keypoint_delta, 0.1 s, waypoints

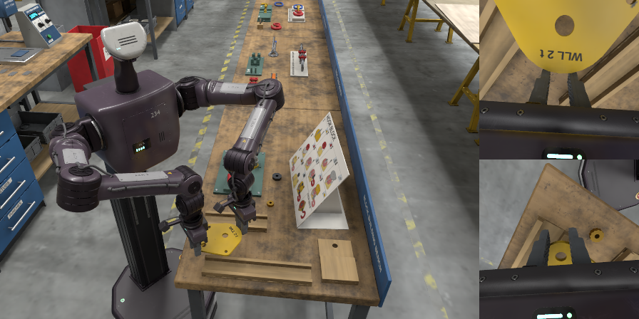R -152 965 810, 0 100 0, -50 0 87, 26. L -2 963 898, 0 100 0, -51 0 86, 24. Base. Camera 1920, -1 60 80, 100 1 0

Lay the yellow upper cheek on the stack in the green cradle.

R506496505505500507510500500 L494498496496500491490500498 B500500500
